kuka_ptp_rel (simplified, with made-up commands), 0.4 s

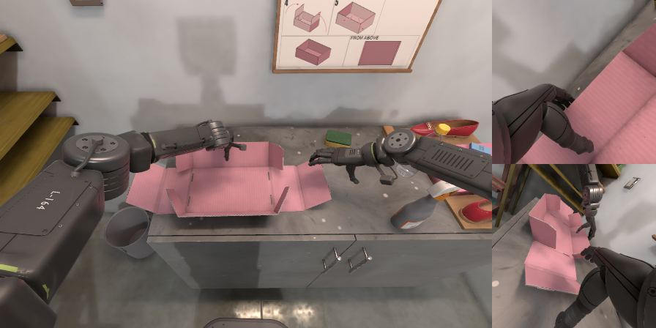R joints 70 56 -96 79 131 -40 -74, 542 -248 909, 6 13 -99, 37 92 14, 81, tips 13 -31 89, 18 110 90, 3 110 91, -11 111 87, -26 105 69. L joints 73 14 -106 55 45 -38 67, 678 78 864, 7 0 -100, -99 9 -7, 70, tips 12 2 104, 18 -81 105, 4 -80 105, -11 -82 102, -24 -82 89. Torso joints 802. Base. Head 2 51. Camera 131 1 1466, 62 2 -78, 3 -100 0

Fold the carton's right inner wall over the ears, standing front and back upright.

R: PTP_REL {A1 0.27, A2 0.59, A3 -0.20, A4 1.19, A5 -0.47, A6 0.35, A7 0.72}
L: PTP_REL {A1 0.15, A2 0.83, A3 0.03, A4 1.47, A5 -0.67, A6 -0.46, A7 0.70}
L: GRIP(69.4)
